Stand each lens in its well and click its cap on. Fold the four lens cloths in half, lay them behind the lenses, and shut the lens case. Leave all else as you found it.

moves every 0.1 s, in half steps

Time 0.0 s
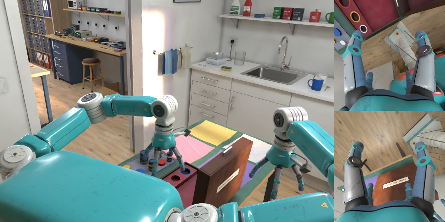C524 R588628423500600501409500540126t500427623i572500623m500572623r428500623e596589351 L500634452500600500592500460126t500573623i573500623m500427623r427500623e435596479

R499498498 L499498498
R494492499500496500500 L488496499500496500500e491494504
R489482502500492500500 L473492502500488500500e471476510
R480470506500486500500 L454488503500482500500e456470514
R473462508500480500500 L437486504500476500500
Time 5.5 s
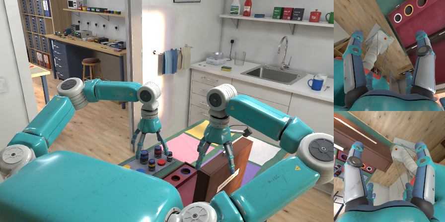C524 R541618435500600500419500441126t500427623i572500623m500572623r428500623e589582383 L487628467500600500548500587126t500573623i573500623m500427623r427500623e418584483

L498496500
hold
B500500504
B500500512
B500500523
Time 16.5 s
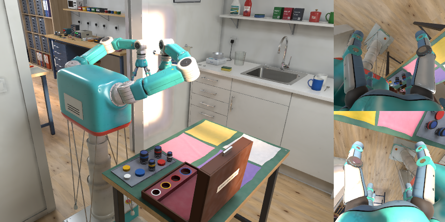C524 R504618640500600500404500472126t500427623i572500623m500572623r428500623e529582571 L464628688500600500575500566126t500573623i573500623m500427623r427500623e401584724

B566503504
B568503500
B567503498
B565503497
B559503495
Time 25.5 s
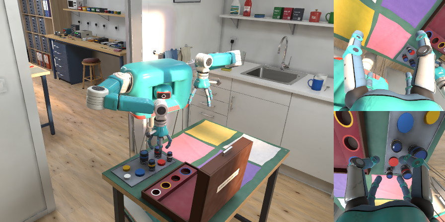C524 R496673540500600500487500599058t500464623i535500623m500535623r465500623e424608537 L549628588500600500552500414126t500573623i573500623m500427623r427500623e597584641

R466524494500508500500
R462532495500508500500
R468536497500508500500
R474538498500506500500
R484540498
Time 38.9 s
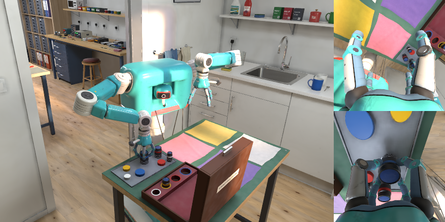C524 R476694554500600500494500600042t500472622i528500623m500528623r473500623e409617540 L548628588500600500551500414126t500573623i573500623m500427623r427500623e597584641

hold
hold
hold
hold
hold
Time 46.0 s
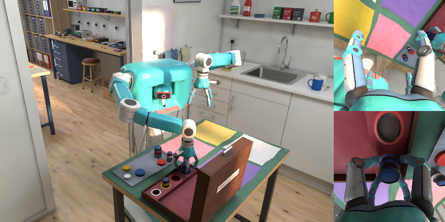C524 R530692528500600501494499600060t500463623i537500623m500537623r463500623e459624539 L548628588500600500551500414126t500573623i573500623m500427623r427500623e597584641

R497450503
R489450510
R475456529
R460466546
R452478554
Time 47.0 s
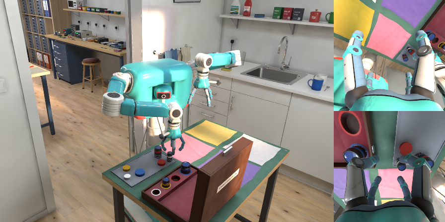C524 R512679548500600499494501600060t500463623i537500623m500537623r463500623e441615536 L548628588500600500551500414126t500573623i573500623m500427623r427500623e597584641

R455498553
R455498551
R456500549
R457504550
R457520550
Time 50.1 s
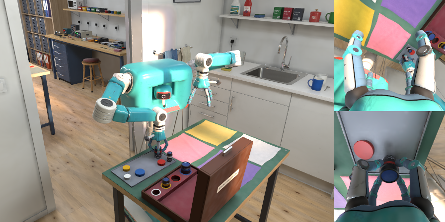C524 R494695568500600500494500600036t500474623i525500623m500524623r476500623e431624536 L548628588500600500551500414126t500573623i573500623m500427623r427500623e597584641

Rt500510496
hold
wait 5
R498480500
R498462500
R500444500
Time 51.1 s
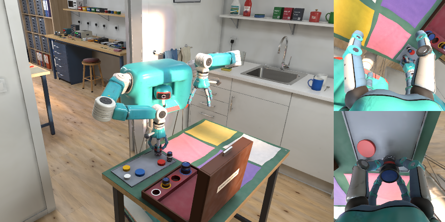C524 R494692568500600500494500600036t500474623i525500623m500524623r476500623e431621536 L548628588500600500551500414126t500573623i573500623m500427623r427500623e597584641

R500434498t500511496i483500493m500483493r517500493
R508428485t500512495i480500492m501481492r519500492
R513432472t500514494i478500490m501478490r521500490
R517448461t500515493i477500489m501477489r522500489
R519466453i477500490r522500490
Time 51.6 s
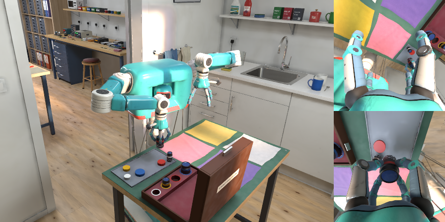C524 R497674561500600500494500600036t500475622i525500623m500524623r476500623e429612536 L548628588500600500551500414126t500573623i573500623m500427623r427500623e597584641

R521482447
R521492445e508496500
R524498442e511498498
R527498439e515502497
R528498435e517504498
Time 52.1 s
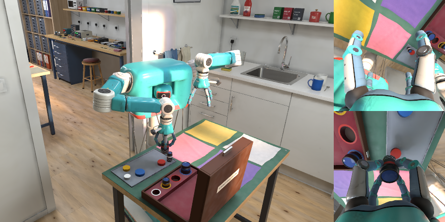C524 R504673545500600500494500600036t500475622i525500623m500524623r476500623e432611536 L548628588500600500551500414126t500573623i573500623m500427623r427500623e597584641

R529498431e521504499
R528496433e523502499
R528496435
R527496437
R525498438
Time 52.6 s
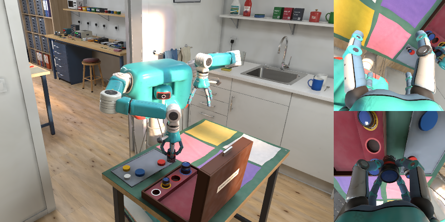C524 R512673526500600500494500600036t500475622i525500623m500524623r476500623e439612536 L548628588500600500551500414126t500573623i573500623m500427623r427500623e597584641

R524506440
R524516444
R519534455
R514546468
R506544483
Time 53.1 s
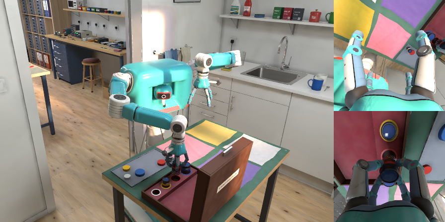C524 R517682514500600500494500600036t500475622i525500623m500524623r476500623e448618536 L548628588500600500551500414126t500573623i573500623m500427623r427500623e597584641

R501530496
R498514501
hold
R500496502
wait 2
R499498504
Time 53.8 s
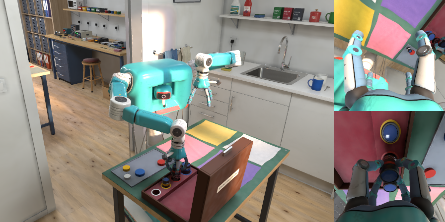C524 R517686513500600500494500600036t500475622i525500623m500524623r476500623e449620537 L548628588500600500551500414126t500573623i573500623m500427623r427500623e597584641

R499500504
R497504503
R497506503
R498508501
R500508502
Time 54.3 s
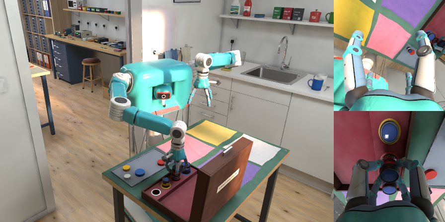C524 R517688514500600500494500600036t500475622i525500623m500524623r476500623e449621537 L548628588500600500551500414126t500573623i573500623m500427623r427500623e597584641

R500508502
R500508502
R498508501
R500494502
R500488502
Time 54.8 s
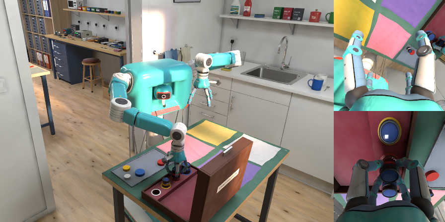C524 R517689514500600500494500600036t500475622i525500623m500524623r476500623e449622537 L548628588500600500551500414126t500573623i573500623m500427623r427500623e597584641

hold
Rm501478489
Rm501478489
Rm501478489
R498496501m501478489
Rm501478489
R498498501m501478489
R498500501m501478489
R498502501m501478489
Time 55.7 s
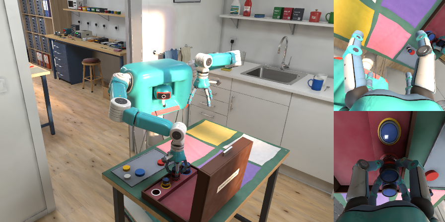C524 R517690514500600500494500600036t500475622i525500623m500524623r476500623e449622537 L548628588500600500551500414126t500573623i573500623m500427623r427500623e597584641

R498504501m501478489
R500506502m501478489
R500506502m501478489
R500506502m501478489
R500506502m501478489
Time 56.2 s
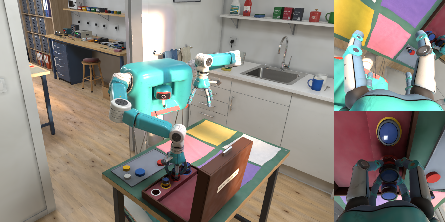C524 R517692514500600500494500600036t500475622i525500623m500524623r476500623e449624537 L548628588500600500551500414126t500573623i573500623m500427623r427500623e597584641

R500508502m501478489
R498508501m501478489
R498508501m501478489
R498508501m502478489
R498496501m502478489
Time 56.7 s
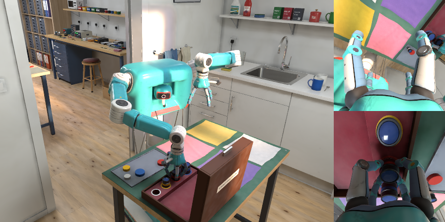C524 R517694514500600500494500600036t500475622i525500623m500524623r476500623e449625537 L548628589500600500551500414126t500573623i573500623m500427623r427500623e597584641

Rm502478490
Rm502478489
Rm502478489
Rm502478489
Rm502478489
Rt500511496i484500494m501484494r515500494
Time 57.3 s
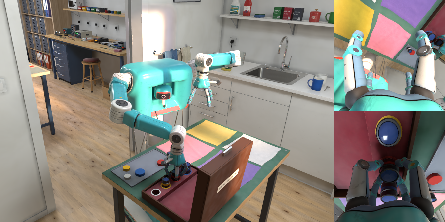C524 R517694514500600500494500600037t500474622i525500623m500524623r475500623e449624537 L548628588500600500551500414126t500573623i573500623m500427623r427500623e597584641

Rt500503499i495500499m500495499r505500499
Rt500499500i501500500m500501500r499500500
Rt500498500i502500500m500502500r498500500
Rt500497500i503500500m500503500r497500500
Rt500496500i503500500m500503500r497500500
Ri503500500
Ri503500500m500504500r496500500
hold
hold
Ri501500500
Rt500499501m500501500r499500500
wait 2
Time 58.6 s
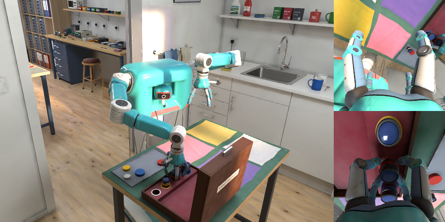C524 R517694514500600500494500600050t500468623i532500623m500532623r468500623e449624537 L548628588500600500551500414126t500573623i573500623m500427623r427500623e597584641

R500478502
R500460502
R499448504
R497446512
R494450535
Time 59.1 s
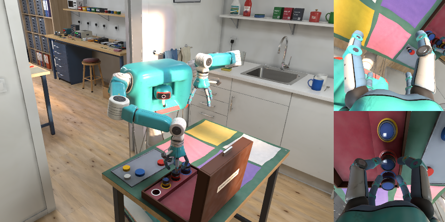C524 R517684515500600500494500600050t500468624i532500623m500532623r468500623e448619536 L548628588500600500551500414126t500573623i573500623m500427623r427500623e597584641

R492460560
R489476571
R489488571
R489496571
R489498573
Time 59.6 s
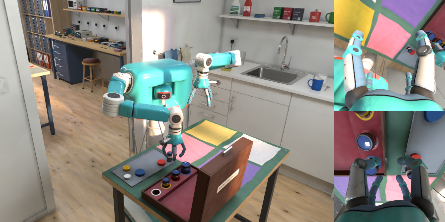C524 R514679535500600499494501600050t500468624i532500623m500532623r468500623e442616536 L548628588500600500551500414126t500573623i573500623m500427623r427500623e597584641

R487498573
R487498571
R490500568
R492506562
R491526557
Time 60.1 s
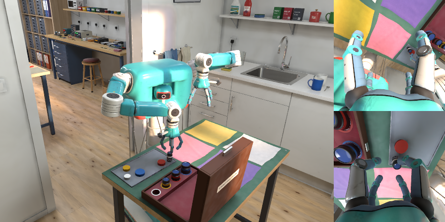C524 R511680551500600499494501600050t500468624i532500623m500532623r468500623e441616536 L548628588500600500551500414126t500573623i573500623m500427623r427500623e597584641

R491546553
R494558534
R496560516
R499548506
R500534502e504512501
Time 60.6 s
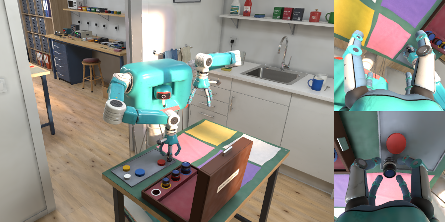C524 R510695559500600500494500600050t500468624i532500623m500532623r468500623e443625536 L548628588500600500551500414126t500573623i573500623m500427623r427500623e597584641

R500516502e502504500
R500502500
hold
R498498501
Rt500505500i496500500m500495500r504500500
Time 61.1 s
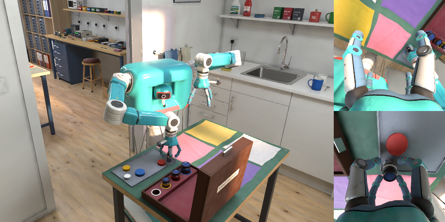C524 R510697559500600500494500600050t500468624i532500623m500532623r468500623e443625536 L548628588500600500551500414126t500573623i573500623m500427623r427500623e597584641

Rt500506500i495500500m500494500r505500500
Rt500506500i495500500r505500500
Rt500506500i495500500m500494500r505500500
Rt500506500i495500500m500494500r505500500
Rt500506500i495500500m500494500r505500500
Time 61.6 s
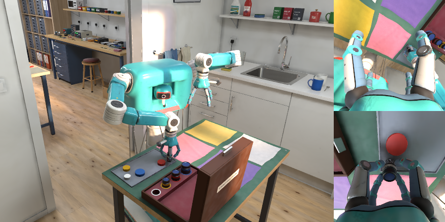C524 R510697559500600500494500600034t500477624i525500623m500524624r474500623e443625536 L548628588500600500551500414126t500573623i573500623m500427623r427500623e597584641

Rt500506500i495500500m500494500r505500500
Rt500506500i495500500m500494500r505500500
Rt500501499i495500500m500499499r505500500
Ri497500500r506500500
Rt500507497i494500497m500491496r506500497
Rt500514495i485500493m500482493r514500493
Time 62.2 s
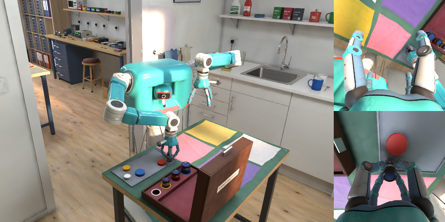C524 R510697559500600500494500600027t500481623i520500624m500521623r480500624e443625536 L548628588500600500551500414126t500573623i573500623m500427623r427500623e597584641

Rt500519491i477500487m500474487r522500487
Ri477500487m500474487
Rr522500488
hold
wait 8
R500478500
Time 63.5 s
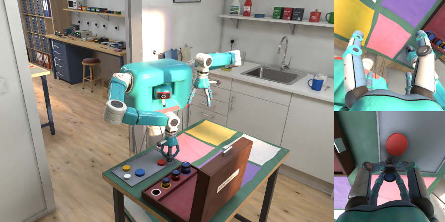C524 R510697559500600500494500600025t500482623i519500623m500520623r481500623e443625536 L548628588500600500551500414126t500573623i573500623m500427623r427500623e597584641

R500460500
R498444500
R499434496
R494430480
R490432463
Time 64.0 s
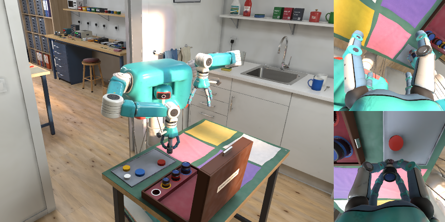C524 R510681555500600500494500600025t500482623i519500623m500520623r481500623e441617536 L549628588500600500551500414126t500573623i573500623m500427623r427500623e597584641

R487448450
R489466444
R487484441
R486494439
R484498437
